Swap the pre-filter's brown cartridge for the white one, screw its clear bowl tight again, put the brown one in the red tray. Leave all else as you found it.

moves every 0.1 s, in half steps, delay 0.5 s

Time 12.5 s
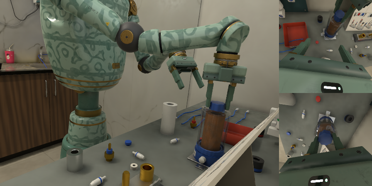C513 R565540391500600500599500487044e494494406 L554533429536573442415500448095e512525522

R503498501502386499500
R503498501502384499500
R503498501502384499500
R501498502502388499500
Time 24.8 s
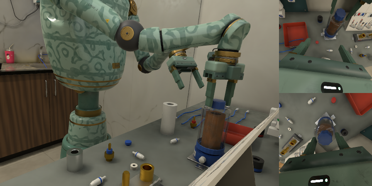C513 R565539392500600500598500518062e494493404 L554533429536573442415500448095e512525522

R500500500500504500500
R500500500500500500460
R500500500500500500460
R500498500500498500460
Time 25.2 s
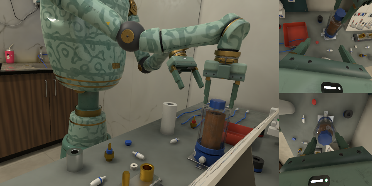C513 R565538392500600500588500452062e494493406 L554533429536573442415500448095e512525522

R502498499499500498490
R500498500499500498490
R502498499499500498490
hold
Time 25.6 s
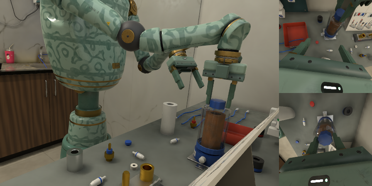C513 R565539392500600500585500448045e494493407 L554533429536573442415500448095e512525522

hold
hold
hold
hold
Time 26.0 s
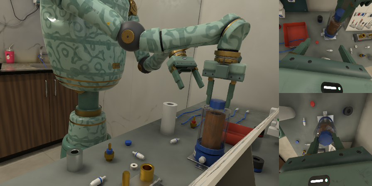C513 R565539392500600500585500448044e494493407 L554533429536573442415500448095e512525522

R502498499499456498500
R500496500499410498500
R500496500499390498500
R500494500501392497500e497500478
R502494499502388499500
R502492499502390499500
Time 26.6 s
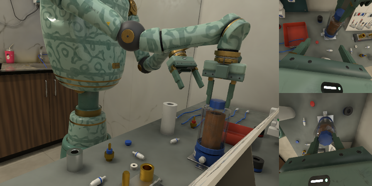C513 R565539392500600500590500457044e494493407 L554533429536573442415500448095e512525522

R502492499501390497500
R502492499501390497500
R502492499501390497500
R502492499502392499500
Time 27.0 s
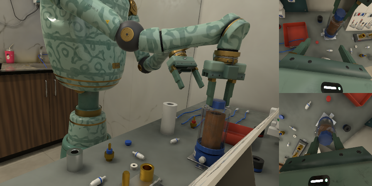C513 R565538392500600500594500535044e494493403 L554533428536573442415500448095e512525522

R502492499504388499500
R502492499504388499500
R502492499504390499500
R502492499504392499500
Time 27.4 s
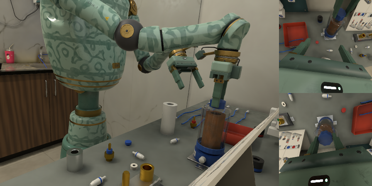C513 R564538392499600499541501591044e493493400 L554533429536573442415500448095e512525522

R502492499504392501500
R502492499504390501500
R502492499504390501500
R502492499503390501500
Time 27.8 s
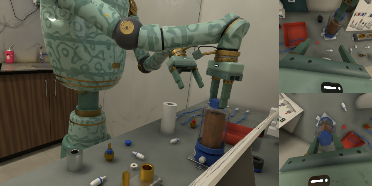C513 R565538392499600499472501596044e493492398 L554533429536573442415500448095e512525522

R502492499503390501500
R502492499503390501500
R502492499501390502500
R502492499500388500500
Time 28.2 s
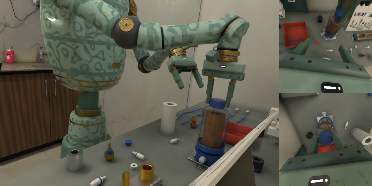C513 R565538392500600499412501547044e492491396 L554533429536573442415500448095e512525522

R502492499500390500500
R502494499500390500500
R502492499500390500500
R500492500500390500500
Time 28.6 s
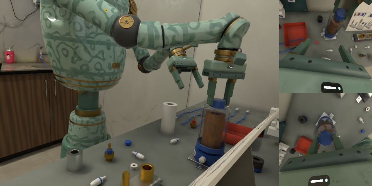C513 R565538392500600500408500461044e492490393 L554533428536573442415500448095e512525522

R500494500500390500500
R500494500500398500500
R500494500500434500500
R500496500500476500500
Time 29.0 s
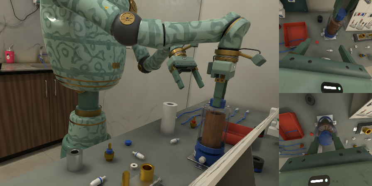C513 R565538392500600500463500407044e493489392 L554533429536573442415500448095e512525522

hold
hold
hold
hold
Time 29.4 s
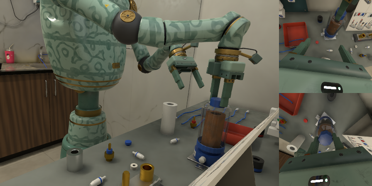C513 R565537392500600499529500404044e493488391 L554533429536573442415500448095e512525522

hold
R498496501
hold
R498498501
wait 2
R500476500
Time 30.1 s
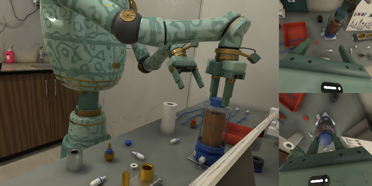C513 R565537392500600499531500405044e493488391 L555533429536573442415500448095e512525522

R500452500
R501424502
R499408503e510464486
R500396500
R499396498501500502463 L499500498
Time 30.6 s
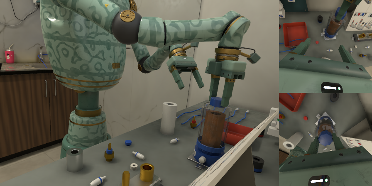C513 R565536392500600499531499405044e493488391 L555533429536573442415500448095e512525522

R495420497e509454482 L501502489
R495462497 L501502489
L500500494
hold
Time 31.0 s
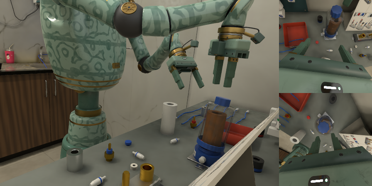C513 R565517392500600499531499405034e495481388 L554533429536573442415500448095e512525522

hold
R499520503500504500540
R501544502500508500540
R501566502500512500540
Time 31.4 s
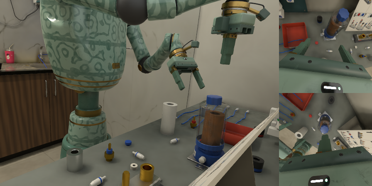C513 R564507391500600500531500405000e496475386 L555534427536573442415500448095e513525521

R501572502500514500532
R499562503499512498500
R501544502499508498500
R500524500
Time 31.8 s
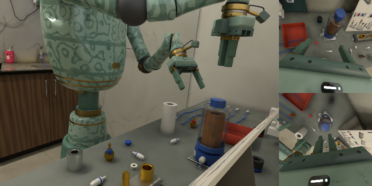C513 R565512392500600500528500404040e495478387 L555534427536573442415500448095e513525521

R498508501500502500500
hold
hold
R500516500500506500500
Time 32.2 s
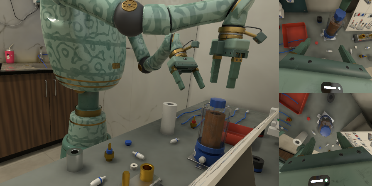C513 R565525392500600500520500402072e494484388 L555534427536573442415500448095e513525521

R500536500500510500500
R499546503500512500500
R498542501500512500500
R498534501500510500500
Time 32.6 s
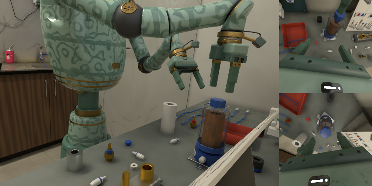C513 R565526392500600500519500402072e493484389 L555534427536573442415500448095e513525521

R500524500499508498500
R500512500
hold
hold
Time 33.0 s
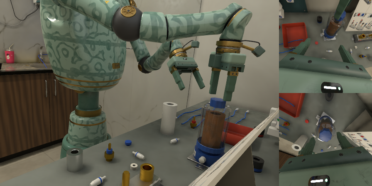C513 R565534392499600500511500401072e493487390 L555534427536573442415500448095e513525521

R501498502500500500460
R501500502500500500460
R498498501500500500460
R498500501500500500490
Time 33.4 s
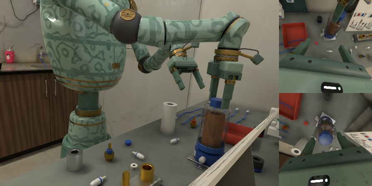C513 R565538392500600500507500400072e492488390 L555534427536573442415500448095e513525521

R498498501500496500490
R498498501500484500490
R498496501500468500500
R498496501500454500500
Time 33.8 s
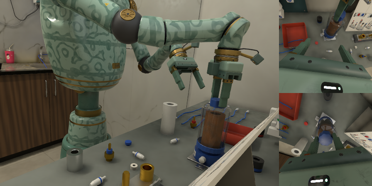C513 R565538392500600500507500400045e492488390 L555534427536573442415500448095e513525521

R500494500500444500500
R500494500500446500500
R498492501500452500500
R500494500500468500500
